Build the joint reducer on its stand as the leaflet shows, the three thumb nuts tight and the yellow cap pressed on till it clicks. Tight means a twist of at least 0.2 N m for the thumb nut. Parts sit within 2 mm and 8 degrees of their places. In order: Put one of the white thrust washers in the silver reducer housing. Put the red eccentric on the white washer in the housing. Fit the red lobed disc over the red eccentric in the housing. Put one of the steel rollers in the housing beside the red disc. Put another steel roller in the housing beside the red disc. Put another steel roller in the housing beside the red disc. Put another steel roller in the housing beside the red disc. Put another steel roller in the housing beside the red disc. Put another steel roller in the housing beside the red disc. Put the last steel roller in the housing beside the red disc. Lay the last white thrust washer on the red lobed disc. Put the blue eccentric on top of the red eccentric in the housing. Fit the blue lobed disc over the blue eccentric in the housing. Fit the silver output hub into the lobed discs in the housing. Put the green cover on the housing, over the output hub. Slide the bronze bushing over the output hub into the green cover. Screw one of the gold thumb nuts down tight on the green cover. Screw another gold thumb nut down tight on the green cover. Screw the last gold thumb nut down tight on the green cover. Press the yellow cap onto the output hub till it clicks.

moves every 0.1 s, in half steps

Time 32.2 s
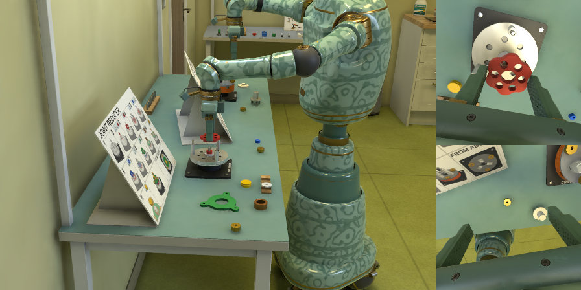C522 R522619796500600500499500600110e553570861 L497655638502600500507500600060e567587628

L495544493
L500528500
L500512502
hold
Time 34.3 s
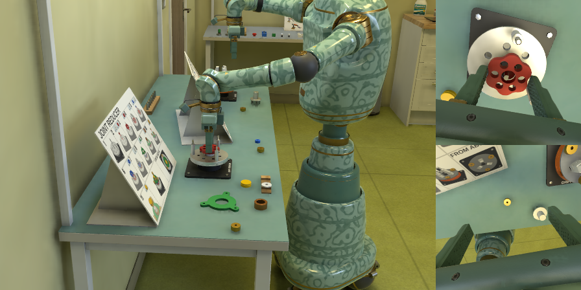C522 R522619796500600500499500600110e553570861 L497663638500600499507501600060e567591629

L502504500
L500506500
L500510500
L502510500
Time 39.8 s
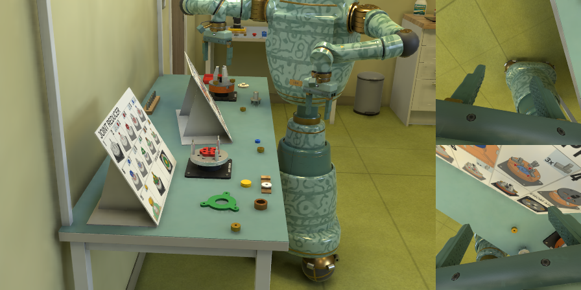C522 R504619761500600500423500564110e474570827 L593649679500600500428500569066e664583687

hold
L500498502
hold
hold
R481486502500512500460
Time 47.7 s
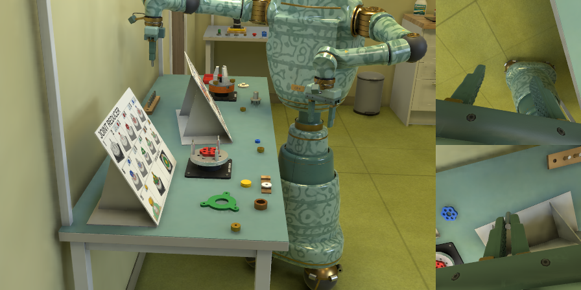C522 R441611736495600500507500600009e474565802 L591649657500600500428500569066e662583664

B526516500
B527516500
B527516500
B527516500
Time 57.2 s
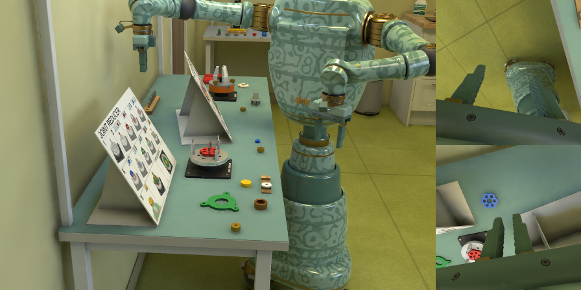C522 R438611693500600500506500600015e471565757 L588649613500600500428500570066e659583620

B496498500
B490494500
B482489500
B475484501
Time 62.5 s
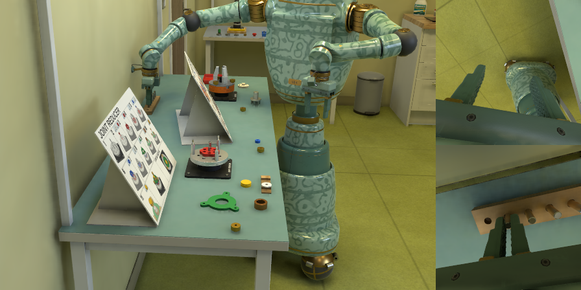C522 R430672789495600501507500600009e475590841 L592649682500600500428500569066e663583690

R500488500
R500466498
R504438491
R513412476
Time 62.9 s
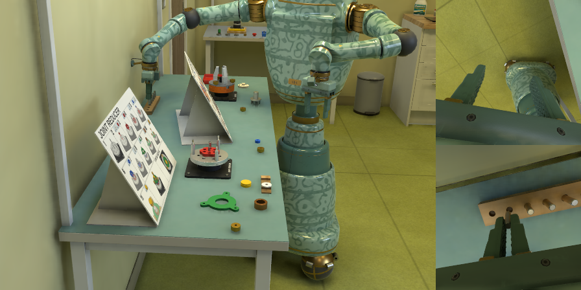C522 R431663788495600501507500600009e475587843 L592649682500600500428500569066e663583690

R521396459500500500500
R525390448
R529390441
R532388437
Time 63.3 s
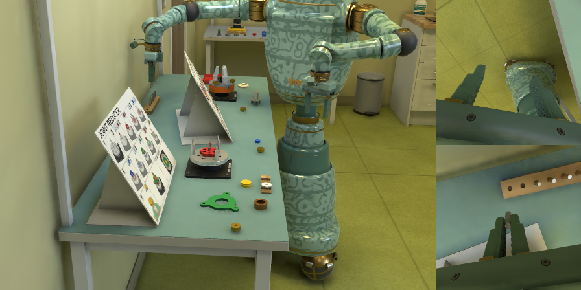C522 R436640777494600500507500600009e474579841 L592649682500600500428500569066e663583690

R532388437
R529392441500500500500
R526404446
R522420455
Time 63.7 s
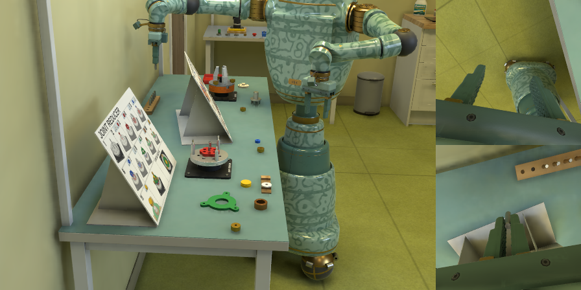C522 R442619765495600500507500600009e473570832 L592649682500600500428500569066e663583690

R517440467
R510460480
R506476489
hold
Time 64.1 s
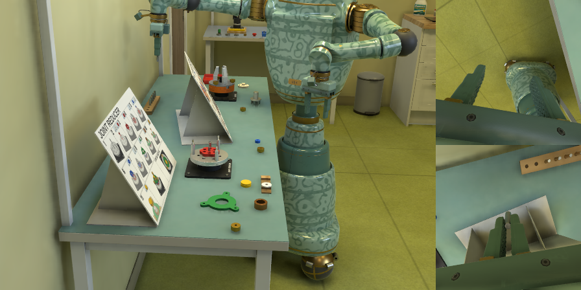C522 R444611761495600500507500600009e474565827 L592649682500600500428500569066e663583690

hold
hold
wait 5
B502501500
B505503500
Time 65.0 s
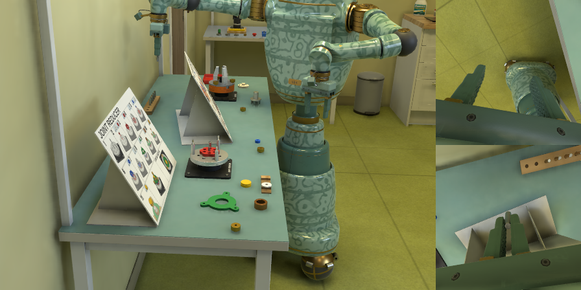C522 R444611761495600500507500600009e474565827 L592648682500600500428500569066e663583689

R500500500 B507505500
B510507500
R502500500 B512508500
B514509500
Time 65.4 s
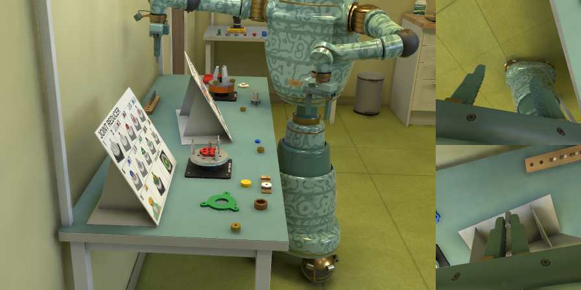C522 R444611756495600500507500600009e474565822 L592649677500600500428500569066e663583685

B517511500
B519513500
B521514500
B522515500
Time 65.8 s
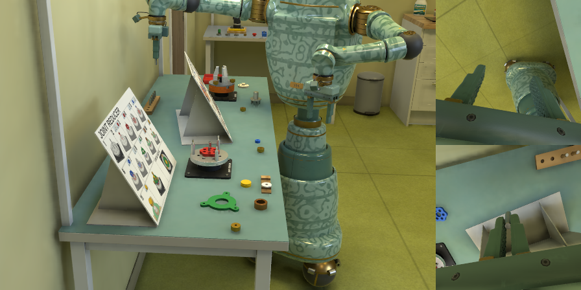C522 R444611746495600500507500600009e474566813 L592649667500600500428500569066e663583675

B524516500
B525516499
B525517499
B526518500
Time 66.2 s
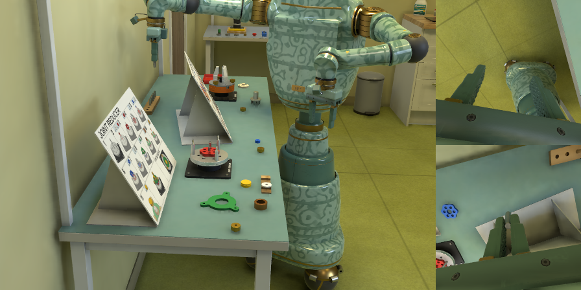C522 R444611734495600500507500600009e474565800 L592649655500600500428500569066e663583663

B527518500
B527517500
B527517500
B527518500
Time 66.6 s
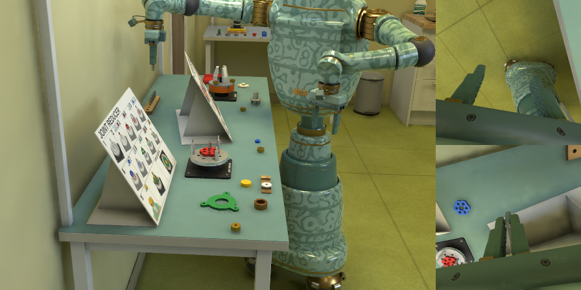C522 R443611720495600500507500600009e473565787 L591649641500600500428500569066e663583649

B526518500
B525517500
B525516500
B524515500
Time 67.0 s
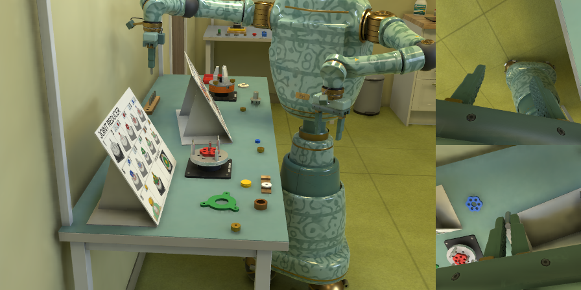C522 R443611707495600500507500600009e473565774 L591649628500600500428500569066e662583636

B522515500
B520514500
B518512500
B515510500
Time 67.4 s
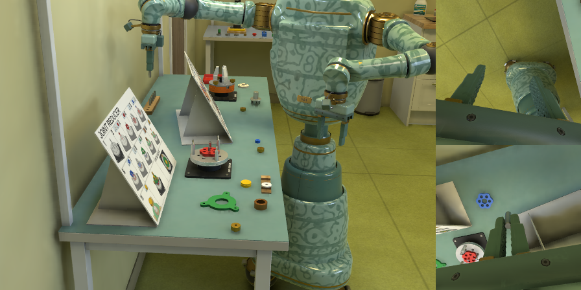C522 R443611696495600501507500600009e473565763 L591649617500600500428500569066e662583625

B514509500
B512508500
B509506500
B507505500
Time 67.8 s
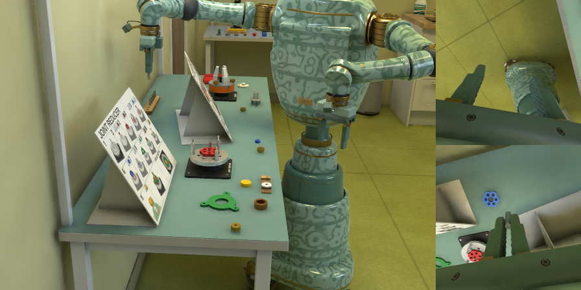C522 R443611690495600501507500600009e473565757 L591649611500600500428500569066e662583619

hold
B502501500
hold
hold
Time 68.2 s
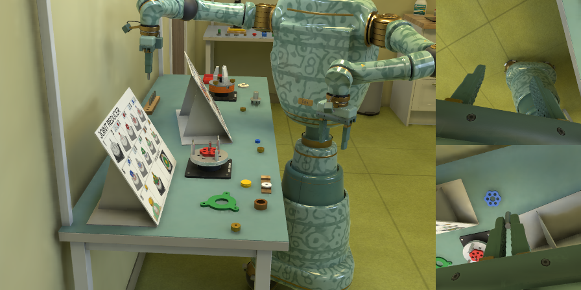C522 R443611689495600500507500600009e473565756 L591649610500600500428500569066e662583618

hold
hold
R515510489
R530522474
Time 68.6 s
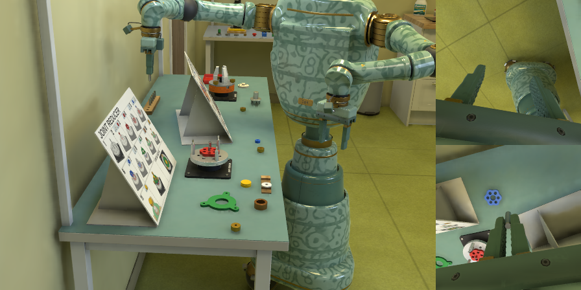C522 R445613688495600501507500600009e473566755 L591649610500600500428500569066e662583618

R548538455
R566548440
R576558432
R578560429
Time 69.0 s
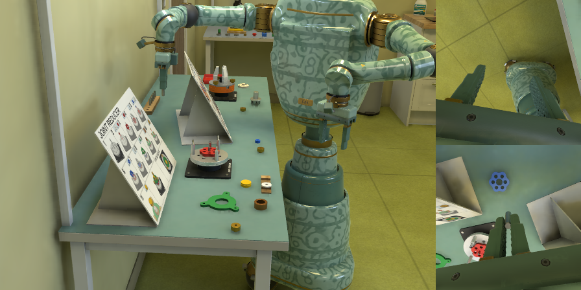C522 R459624675495600501507499600009e474571747 L591649610500600500428500569066e662583618

R581562427
R581560427
R583562427
R581562427496500499500
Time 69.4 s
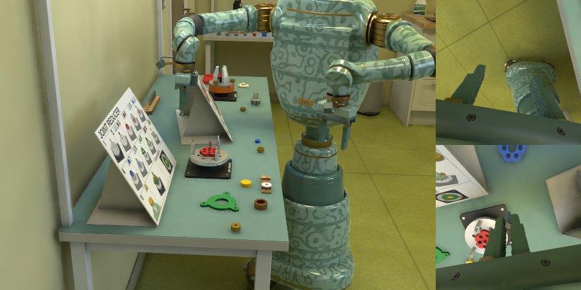C522 R476637659495600501507499600009e478578733 L591649610500600500428500569066e662583618

R576562430
R570562437
R558558449
R543552462e533538460
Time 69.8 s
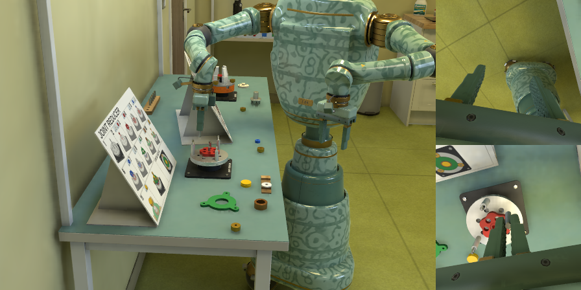C522 R490650647496600500507500600009e486586720 L591649610500600500428500569066e662583618

R525540479e523532476
R512528490
R503514496
hold
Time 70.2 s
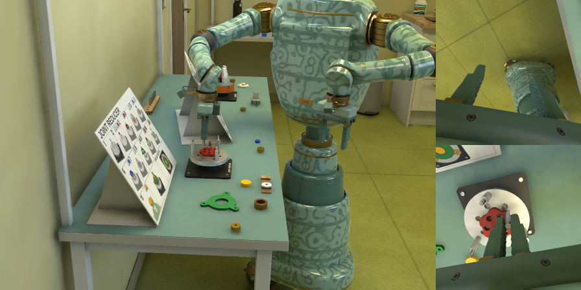C522 R492656645496600500507501600009e490591716 L591649610500600500428500569066e662583618

R500498500
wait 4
R500496500
hold
R500498500
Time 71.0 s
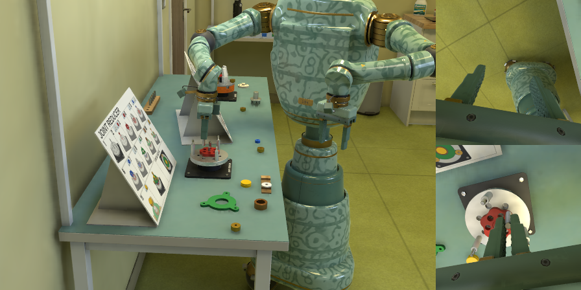C522 R492655644496600500507501600009e490590716 L591649610500600500428500569066e662583618

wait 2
R498500502
R494500499500500498500
R490498498
R491500496
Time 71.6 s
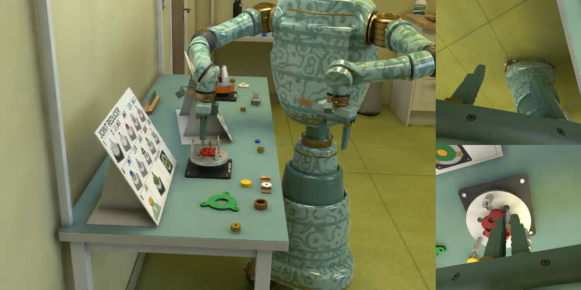C522 R491655644497600500507500600009e490590716 L591649610500600500428500569066e662583618

R495504497
R500508500
R500506500
R500504500
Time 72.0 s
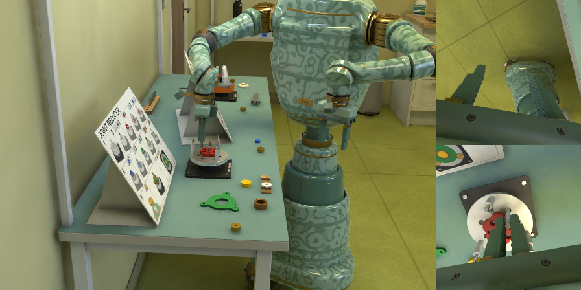C522 R490657644497600500507500600009e491591715 L591649610500600500428500569066e662583618

R500504500
R502504502
R502504502
R500504502
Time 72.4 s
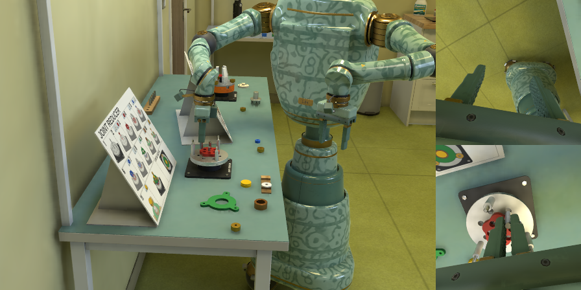C522 R490658644496600500507500600009e491592715 L591649610500600500428500569066e662583618

R500506500
R502510500
R502512500
R500510500
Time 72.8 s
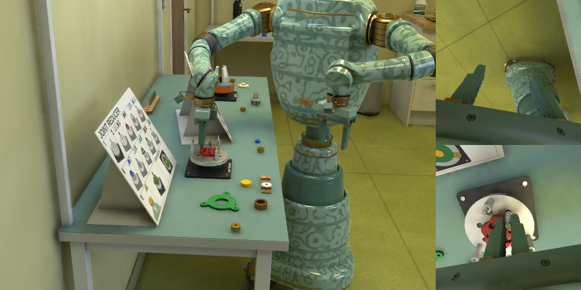C522 R490660644497600500507500600009e492593715 L591649610500600500428500569066e662583618

R500510500
R500510502
R502510502
R500510502
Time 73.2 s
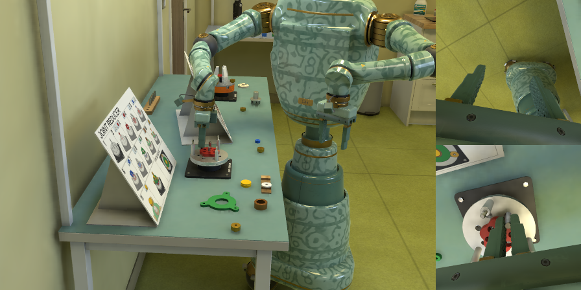C522 R490663644496600500507500600009e492594715 L591649610500600500428500569066e662583618

R500506500
R502502500
hold
hold
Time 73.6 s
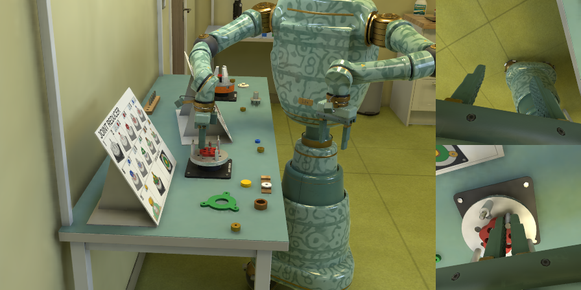C522 R490663643496600500507500600009e492595715 L591649610500600500428500569066e662583618

R500502502500500500510
R500502502500500500506
hold
hold
hold
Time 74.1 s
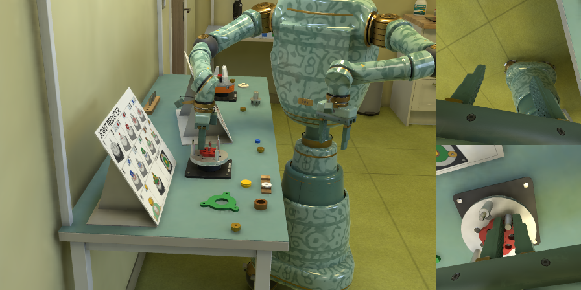C522 R490664644496600500507500600015e492595715 L591649610500600500428500569066e662583618

hold
R500478500
R500454502
R492432509
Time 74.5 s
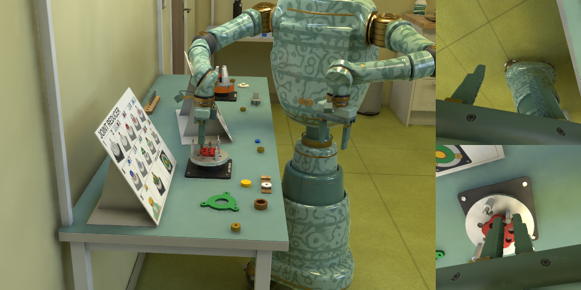C522 R490657644496600500507500600015e491592715 L591649610500600500428500569066e662583618

R479422520
R454426542500500498500
R434432560
R424438572e455468566
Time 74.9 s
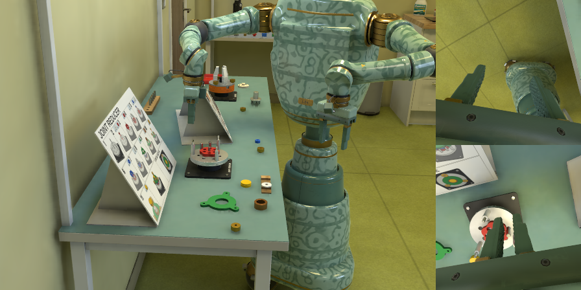C522 R479642653496600499507501600015e483583724 L591649610500600500428500569066e662583618

R421436575501500496500e460468571
R420438577e467466569
R417436576e474462566
R418438577502500498500e481464561
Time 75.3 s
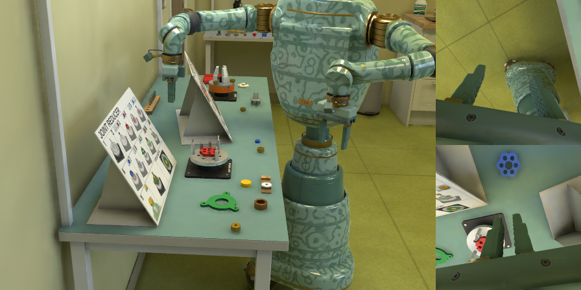C522 R462629669498600499507501600015e476576739 L591649610500600500428500569066e662583618

R418436577
R419438575500500498500
R426444570500500498500
R436450560502500498500
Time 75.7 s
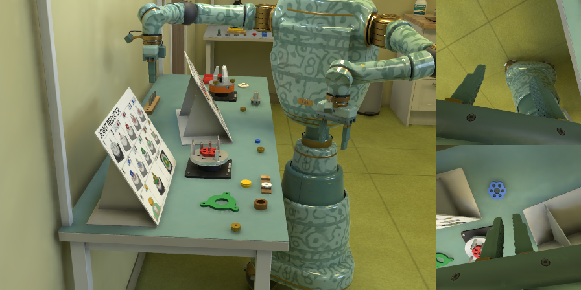C522 R445616684499600499507501600015e473569751 L591649610500600500428500569066e662583618

R449460547502500498500
R465472531
R477482522
R489490512
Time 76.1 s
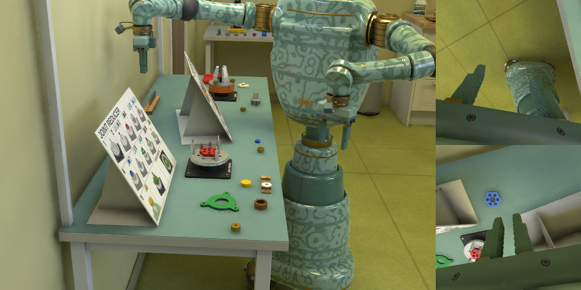C522 R439611690500600500507500600015e473565753 L591649610500600500428500569066e662583618

hold
hold
hold
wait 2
B496498500
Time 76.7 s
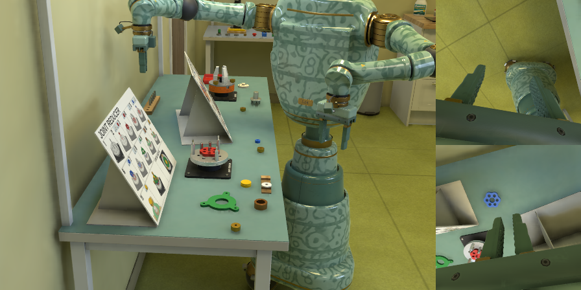C522 R438611691500600500507500600015e473565754 L591649610500600500428500569066e662583618

B490494500
B483489500
B475485500
B469481500
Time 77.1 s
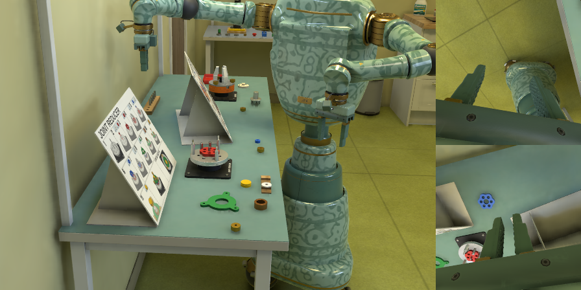C522 R439611698500600500507500600015e474565762 L591649618500600500428500569066e663583626

B464477500
B459475500
B456473499
B453471499
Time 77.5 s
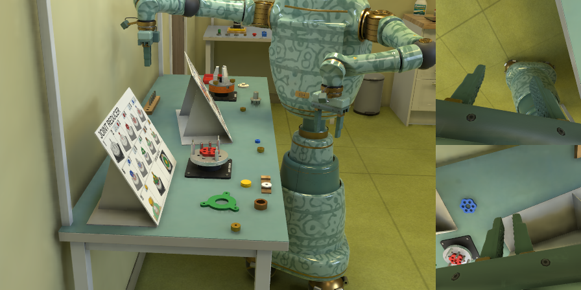C522 R440611718500600500507500600015e475565782 L592649638500600500428500569066e663583646

B452471500
B452471500
B454471500
B457473500
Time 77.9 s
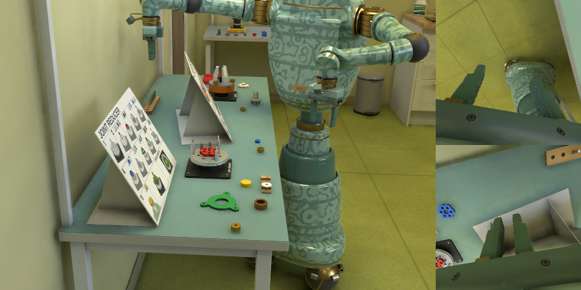C522 R441611742500600500507500600015e476565805 L594648662500600500428500569066e664583669

B461476500
B466479499
B472483500
B478487500
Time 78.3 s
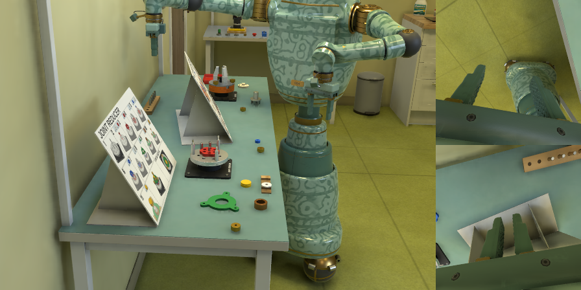C522 R442611760500600500507500600015e477565823 L594648679500600500428500569066e665583686

B486491500
B493495500
hold
hold
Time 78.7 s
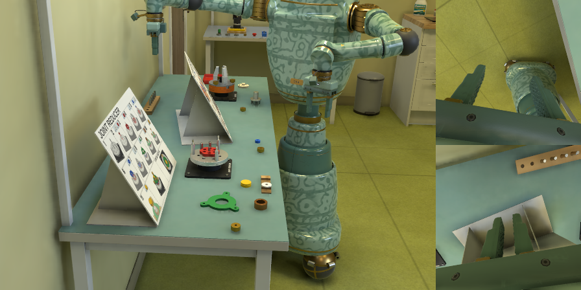C522 R442611764500600500507500600015e477565827 L594649684500600500428500569066e665583691

hold
hold
R500498502
hold
